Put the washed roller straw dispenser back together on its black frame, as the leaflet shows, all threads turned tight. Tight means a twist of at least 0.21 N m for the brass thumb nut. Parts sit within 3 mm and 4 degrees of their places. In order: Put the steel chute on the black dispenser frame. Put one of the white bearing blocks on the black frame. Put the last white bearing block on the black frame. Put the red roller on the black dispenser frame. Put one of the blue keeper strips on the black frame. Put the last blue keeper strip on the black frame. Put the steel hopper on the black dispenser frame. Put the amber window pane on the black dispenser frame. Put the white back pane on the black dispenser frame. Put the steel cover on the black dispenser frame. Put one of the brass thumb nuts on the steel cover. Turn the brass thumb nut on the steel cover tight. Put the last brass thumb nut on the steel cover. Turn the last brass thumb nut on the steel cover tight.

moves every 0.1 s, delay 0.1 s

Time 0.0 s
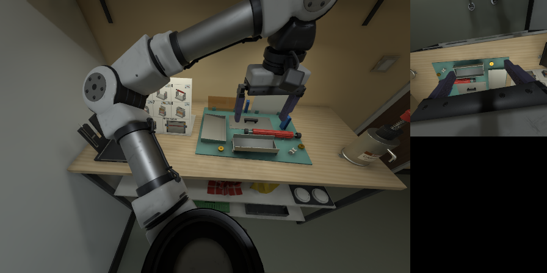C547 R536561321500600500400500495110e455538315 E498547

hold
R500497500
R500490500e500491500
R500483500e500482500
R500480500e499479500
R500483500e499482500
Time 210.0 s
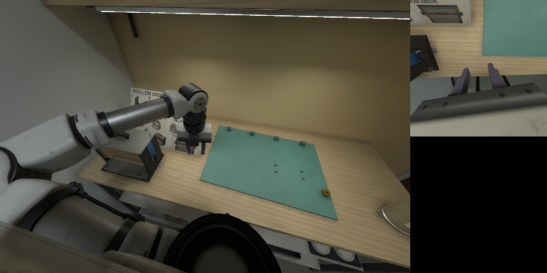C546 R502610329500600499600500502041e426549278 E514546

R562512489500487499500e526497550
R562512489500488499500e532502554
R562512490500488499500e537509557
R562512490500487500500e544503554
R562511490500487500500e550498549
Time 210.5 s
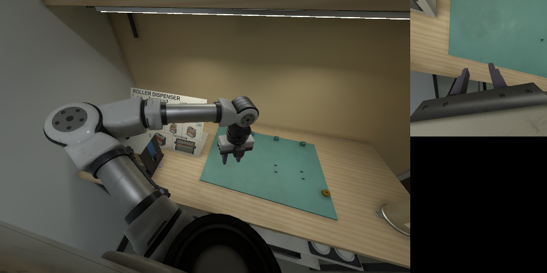C546 R535616323500600499597500526044e445549308 E514546

R562511490501488499500e553509547
R562511489501488499500e558511543
R562512489500488499500e563504535
R562512490500489500500e565500528
R562511490500490500500
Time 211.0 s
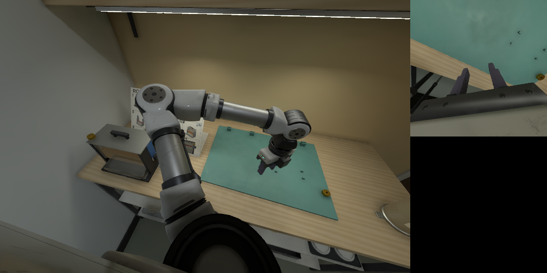C546 R566622319500600499590500544044e478551329 E514546

R562511489500490499500
R562511490501490499500
R562512490501490499500
R562512490500491499500
R561512490500492499500
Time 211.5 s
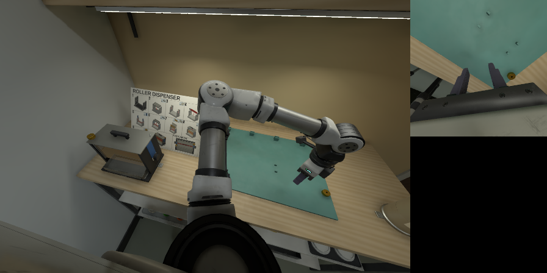C546 R603629312500600499579500561044e514553334 E514546

R561511491500493499500
R558511491500494499500
R547516493500495499500
R533520496501497499500
R517519499501498499500
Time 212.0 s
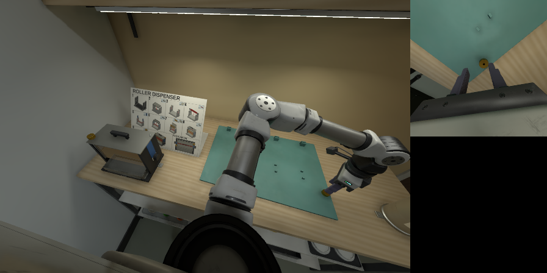C546 R627637309500600499574500568044e541560329 E514546

R506514501
R501507501
R500502501
hold
hold
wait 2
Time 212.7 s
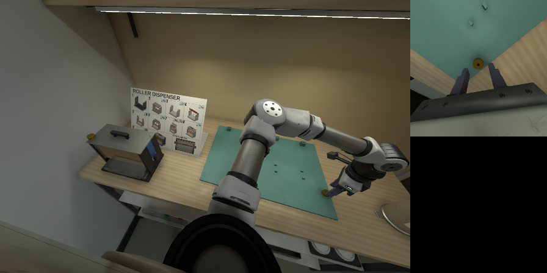C546 R628641309501600500573499568044e543562328 E514546

hold
R500505500
R499510501499500501500
R499516501
R500519500
R500517500
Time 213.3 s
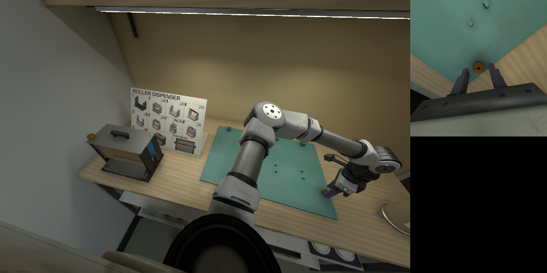C546 R628647309500600499573501568044e543566328 E514546

R500511500
R500505500
hold
R500500500
R500500500500500500460
R500500500500500500460
R500500500500500500460
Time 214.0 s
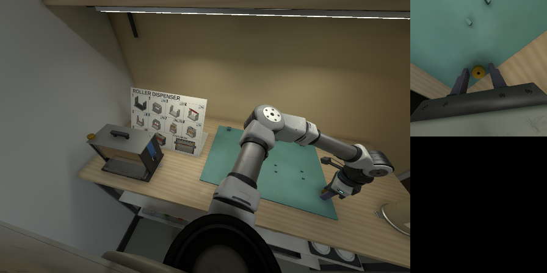C546 R628650309500600499573501568044e544567329 E514546

hold
R500500500500500500467
hold
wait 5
R500495500
R500489500
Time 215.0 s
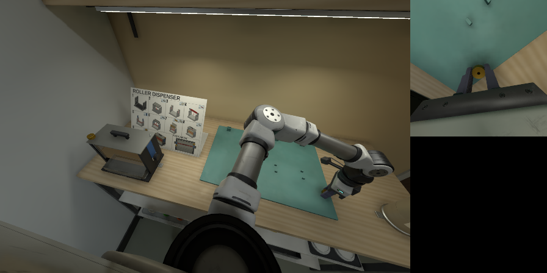C546 R628648309500600499573500568027e544567329 E514546

R500482500
R500478500
R500481500
R500488500
hold
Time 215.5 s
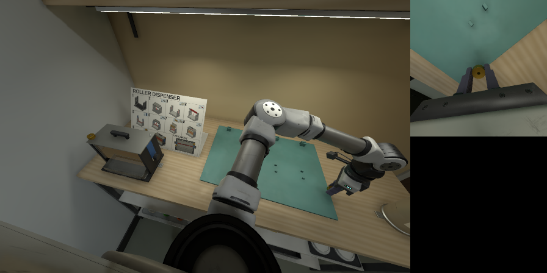C546 R628640309500600499573500568027e543562328 E514546

hold
hold
R494498502
R485496504
R472493508500499500500
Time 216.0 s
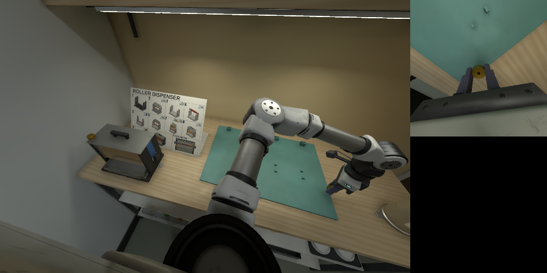C546 R623639310500600499573500568027e540561329 E514546

R461490513
R452488517500497500500
R446487520500496501500
R444487523499495501500
R445487525499493500500
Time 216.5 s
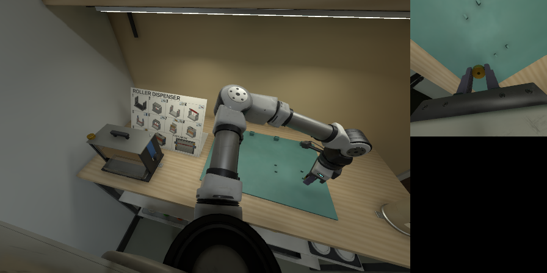C546 R596632320500600499568501574027e513553334 E514546

R446487526500492500500
R446486527500491501500
R446486528500489501500
R447487528500487501500e445501489
R447487528500486501500e446509488
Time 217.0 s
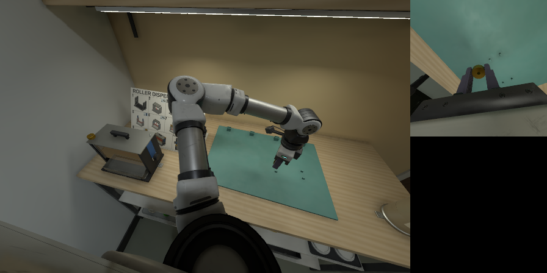C546 R567625335500600499551500586027e482549330 E514546

R447487528500485500500e449504483
R447487527500484500500
R446487527500483500500
R446487527500482501500
R446487525499481501500
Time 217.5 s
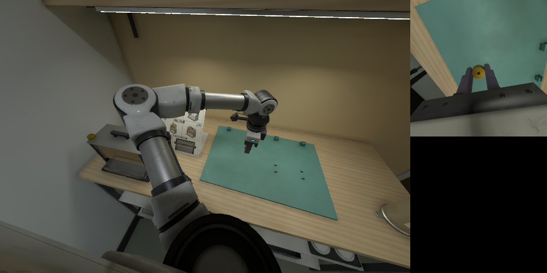C546 R538618349501600499521501598027e457548317 E514546

R445487523500480500500
R444486522500479500500
R444486520500479501500e473496472
R443487518500478501500e476498473
R442488514500478500500e474508474
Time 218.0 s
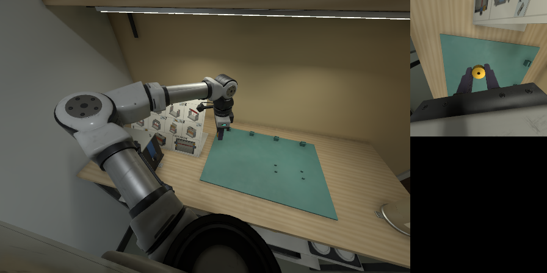C546 R510611359501600499485501599027e441545302 E514546

R441487511500478500500e475511474
R441487508500479500500e479504473
R441486505500479501500e483497472
R441486501500480501500
R440487497500480500500
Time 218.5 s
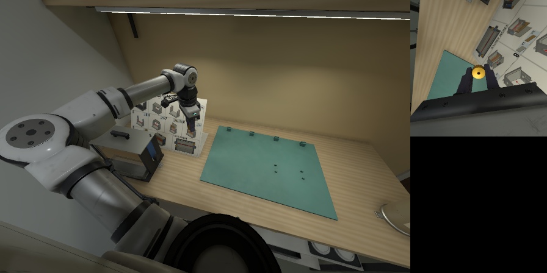C546 R474603362501600500445501583027e430547287 E514546

R440487493500481500500
R442487490500483501500
R446488487500485501500
R452490486500487500500
R463500487500491500500
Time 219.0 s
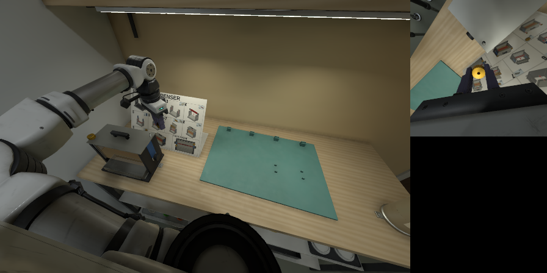C546 R448598357501600500424501565027e425544270 E514546

R475510490500495501500
R486513495499497501500
R495511499
R499507500500500500500
R500503500
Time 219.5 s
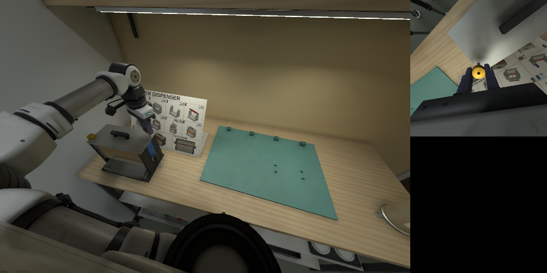C546 R440603354500600500421500561027e423546266 E514546

R500501500
hold
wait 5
R500501500
R500502499
R500504499
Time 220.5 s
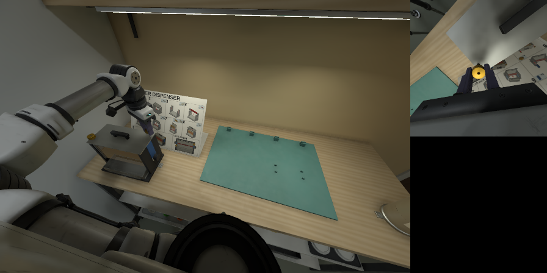C546 R440604354500600500421500561027e423546266 E514546

R500505500
R500505500
R500504500
R500504500
R500505500
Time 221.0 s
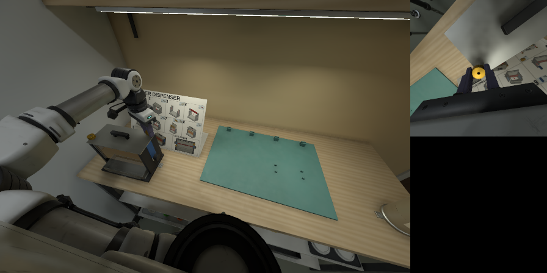C546 R440606354500600500421501561027e422548266 E514546

R500505500
R500504500
R500502500
R500501500
hold
hold
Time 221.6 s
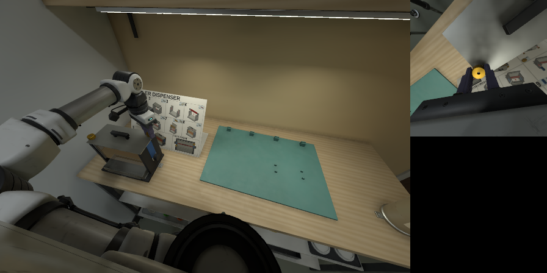C546 R441608354501600500421500561027e422548266 E514546

R500501500500524500500e497510500
R500502500500549500500
R500502500500558500500
R500502500500558499500
R500502500500559499500
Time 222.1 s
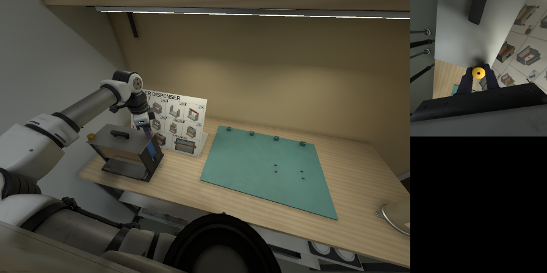C546 R440607354501600500487500599027e420554267 E514546

R500502499500559500500
R500502499500559500500
R500502499500559499500
R500502499500559499500e497515502
R500502499500559499500
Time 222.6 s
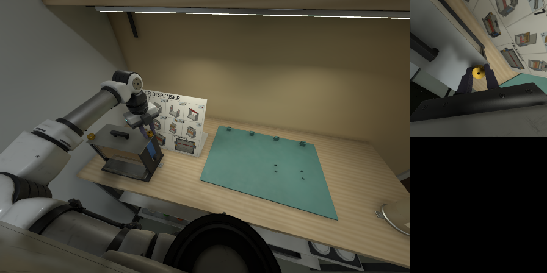C546 R441607354500600500588500547027e419561268 E514546

R500502499500559499500
R499502498500559500500
R499502498500559500500e500499499
R499502498500559499500
R499502498500559500500
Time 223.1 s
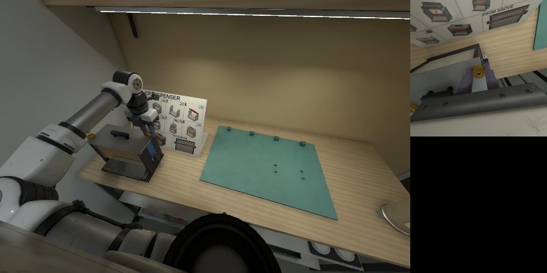C546 R441607354501600501582500442027e418563268 E514546

R499502498500559500500
R499502499499559500500e501494500
R499502499500559500500e501490497
R498502499500558500500
R498502499500558500500
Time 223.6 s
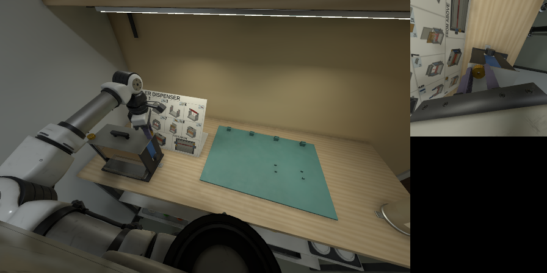C546 R441607354501600500486501401027e418563268 E514546

R498502499500559500500e500501501
R498502499500559500500e501493499
R498502499500559500500
R499502499500559500500
R499502500500559500500
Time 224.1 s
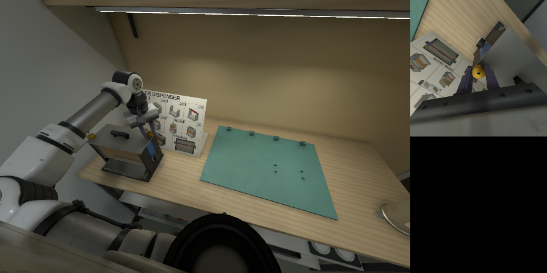C546 R441607354501600500405500468027e418564268 E514546

R499503500500555500500
R499503500501534500500
R499502500500513499500
hold
R499502500500500500500
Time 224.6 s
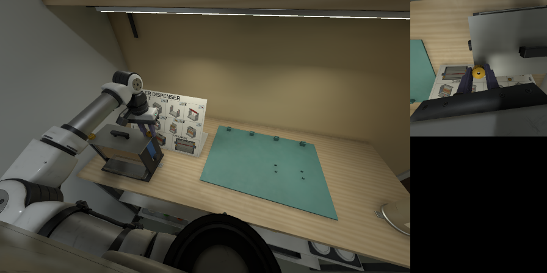C546 R441607354500600500400500510027e418566269 E514546

hold
R500500500500500500500
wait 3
R500500500500500500510
R500500500500500500507
hold
hold
R500500500500498500500
R500501500500480500500
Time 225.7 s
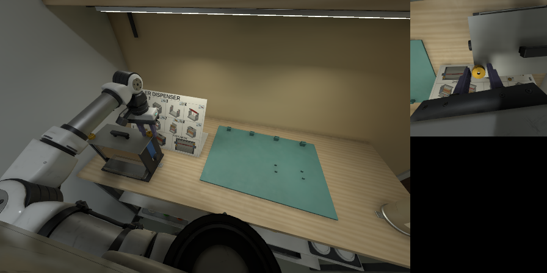C546 R441607354500600500400500509034e418566269 E514546

R499502500500456500500
R499502500500444500500
R500501500500441500500
R500500500500441500500
R500500500500441500500
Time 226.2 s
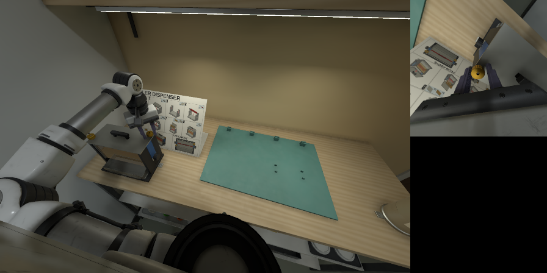C546 R440608354500600500437501422034e419562268 E514546

R500499500500441500500
R500499500500441500500
R500500500500441500500
R500500500500441500500
R500500500500441500500
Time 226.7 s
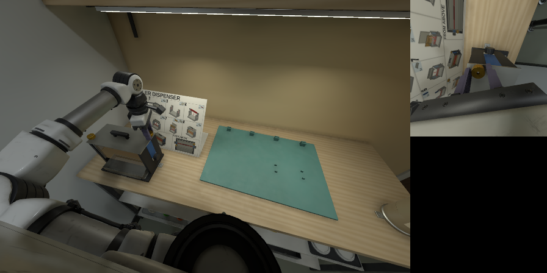C546 R441608354500600500532500405034e420556267 E514546

R500500500500441500500
R500500500500440500500
R500499500500440500500
R500499500500441500500e503491499
R500500500500441500500e501498500
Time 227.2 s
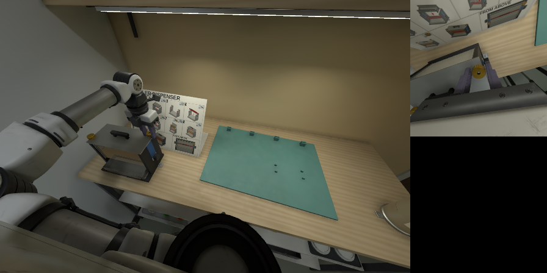C546 R440608354500600500599500487034e422549266 E514546

R500500501500441500500
R500500500500441500500e499502500
R500500500500441500500
R500501500500441500500e500500500
R500500500500441500500e499503501
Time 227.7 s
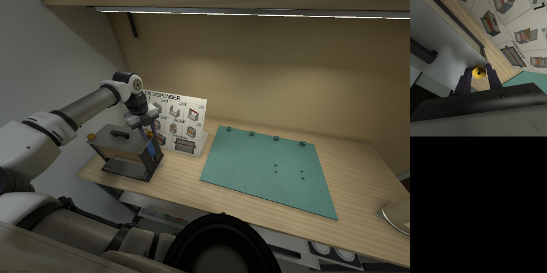C546 R441608354501600500555499583034e422548266 E514546

R500500500500441500500
R500499500499441500500e500500501
R500500500499441500500e500502501
R500501500500441500500
R500499500500442501467
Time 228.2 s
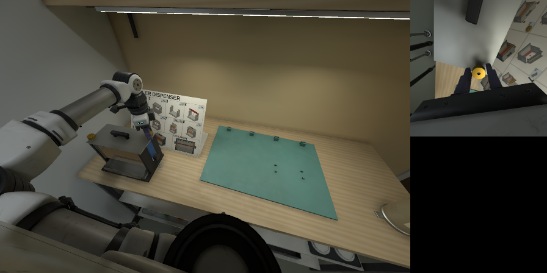C546 R441608354501600500450500587034e422547266 E514546

R500499500500460500500
R500500500500484500500
hold
hold
hold
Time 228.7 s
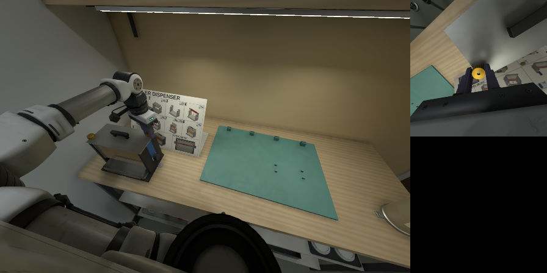C546 R441608354501600500416500554027e424544266 E514546

R500500501500502500500
R500500500500520500500e496509501
R500500500500544500500
R500500500500556500500
R500500500500559500500
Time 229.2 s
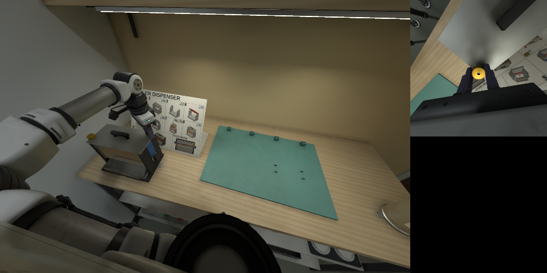C546 R441608354500600500456500590026e422549266 E514546

R500500500500559500500
R500501500500559499500
R500501499500559499500
R500501499500559500500
R500501499500559500500e496517501
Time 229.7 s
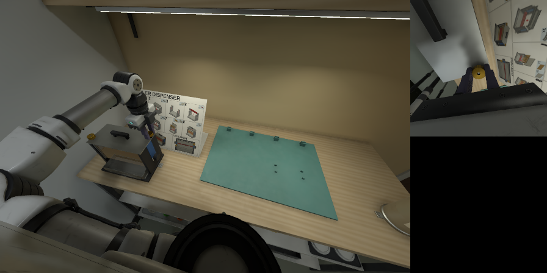C546 R441608354500600500561500579026e420556267 E514546

R500501499500560499500
R500501499500560499500
R500501499500559499500
R499501498500559499500
R499501498500559499500
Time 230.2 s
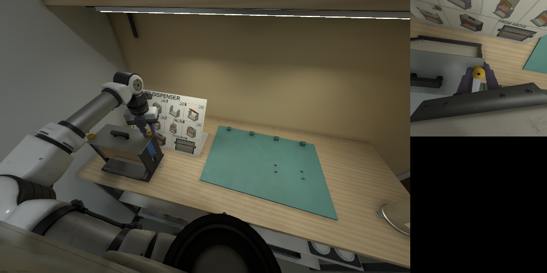C546 R441608354500600500600500491026e418563268 E514546

R499501498500559499500e500501500
R499501499500559499500e501494499
R499501499500559500500
R499501499500559500500
R499501499500559500500
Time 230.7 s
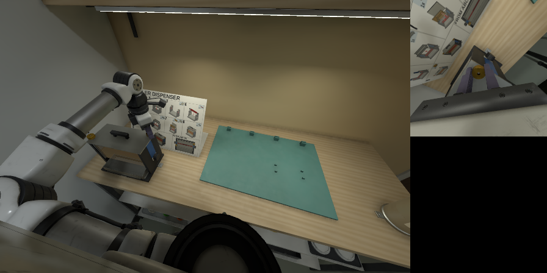C546 R441608354500600501535500407026e418564268 E514546

R498501499500559500500e500495497
R498501499500559500500
R498501499500559500500
R499501499500559500500
R499501500500560500500e500498498
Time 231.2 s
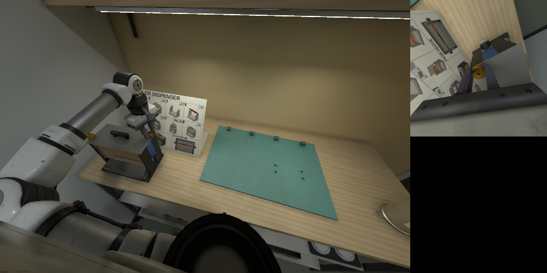C546 R441608354501600500432501427026e418565268 E514546

R499501500500560500500e501492498
R499501500500557500500
R499501500500539499500
R499501500500516499500
hold
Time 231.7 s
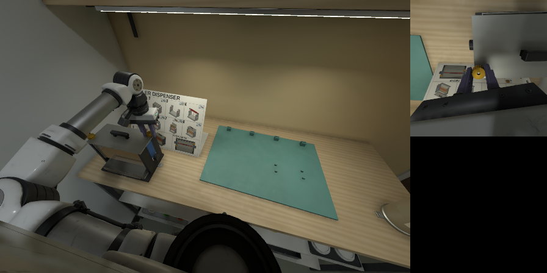C546 R441608354500600500400500509026e418564268 E514546

hold
R499501500500499500510
R499501500500499500507
hold
hold
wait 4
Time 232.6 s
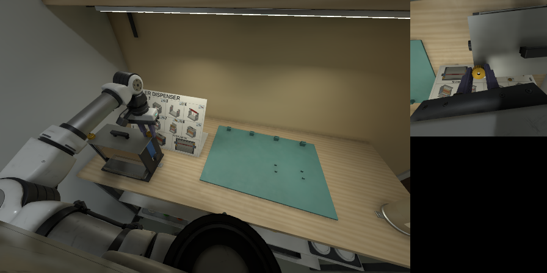C546 R440608354500600500400500509034e418564268 E514546

R500500500500491500500
R501500500500468500500
R501500500500449500500
R500500500500442500500
R500500500500441500500
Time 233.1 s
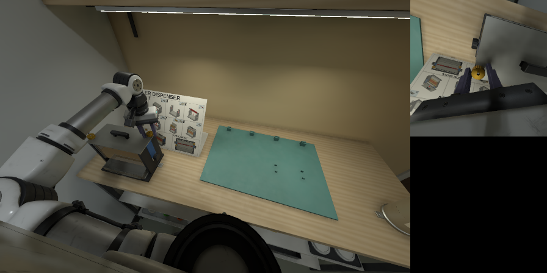C546 R441608354501600500415501447033e419561268 E514546

R500499500500441500500
R500500500500441500500
R500500500500441500500e503485498
R500500500500441500500
R500500500500440500500
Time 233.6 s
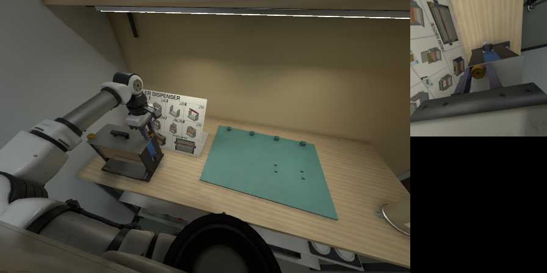C546 R441609354500600500510500400033e420555267 E514546

R500500500500440500500
R500499500500441500500
R500499500500441500500
R500500500500441500500e501498500
R500500500500441500500
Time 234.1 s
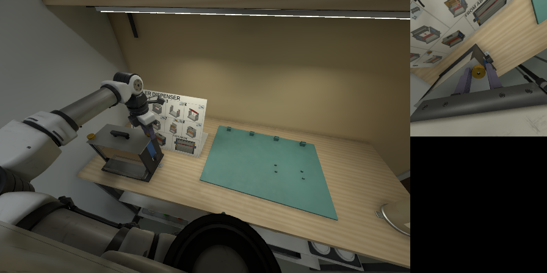C546 R441608354500600500589500455033e422549266 E514546

R500501500500441500500e499503500
R500499500500441500500e499502500
R500500500500441500500e499503500
R500500500500441500500e499502500
R500500500500441500500
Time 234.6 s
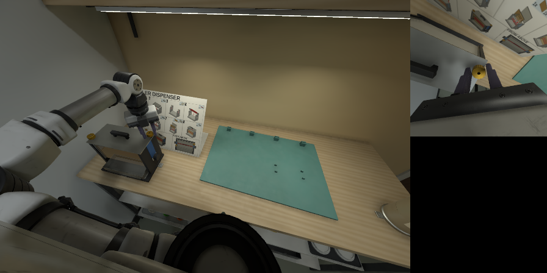C546 R441608354501600500580499560033e422550266 E514546

R500500500500441500500e500501501
R500500500499441500500e500502502
R500501500499440500500e501499501
R500500500500440500500e499502500
R500500500500441500500
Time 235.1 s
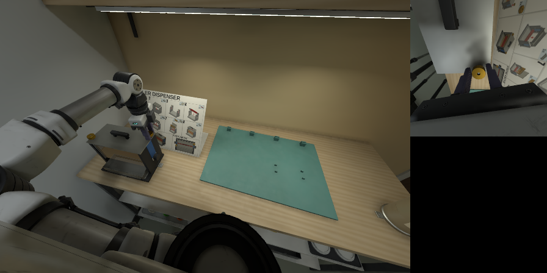C546 R441609354501600500470500595033e422549266 E514546

R500499500500441500500
R500499500499450501467e505488500
R500500500500473500500
R500500500500492500500
R500500500
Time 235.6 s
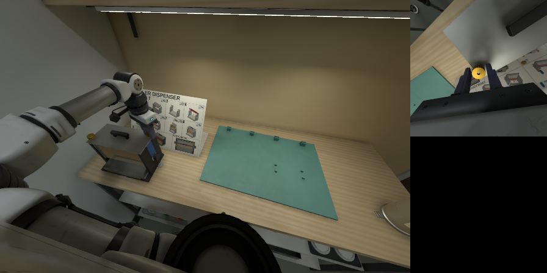C546 R441608354501600500416500555027e423545266 E514546

hold
hold
R500500500500510500500
R500500500500532500500
R500500500500551500500
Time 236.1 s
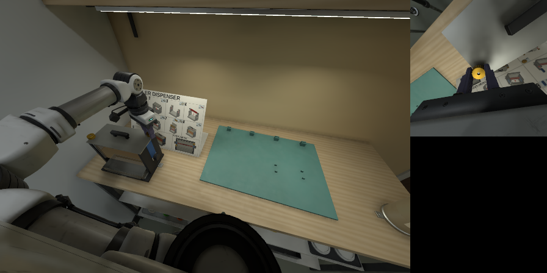C546 R441608354501600500438500578026e422547266 E514546

R500501500500558500500
R500501500500559500500
R500501500500559500500
R500501500500559500500
R500501499500559499500
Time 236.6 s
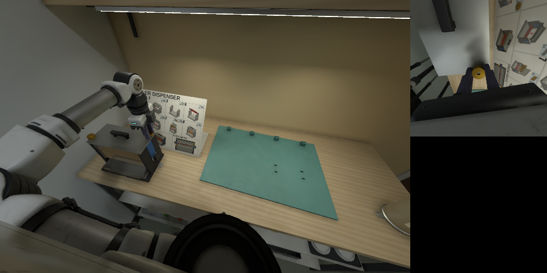C546 R441608354500600500532500595026e420554267 E514546

R500501499500559499500
R500501499500559499500
R500501499500560499500e497516503
R500501499500560499500
R499501499500559499500
